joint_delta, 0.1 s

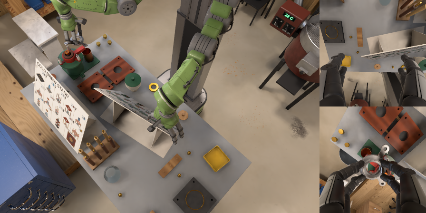R joints 24 1 38 78 112 157 45, 471 -371 231, 1 0 -100, 74 67 0, 36, tips 19 -26 146, 18 26 146, -18 26 146, -18 -26 146. L joints 18 -9 85 37 120 147 -167, 503 331 314, 0 0 -100, 0 -100 0, 126, tips 18 74 147, 18 -74 147, -18 -74 147, -18 74 147. Torso joints 830. Base. Camera 762 533 1188, -31 -29 -90, -72 70 3

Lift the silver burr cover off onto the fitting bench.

R514427503572480523560485t499517495i500478493m500477492r500522493 L500499500501500500500500 B500500500
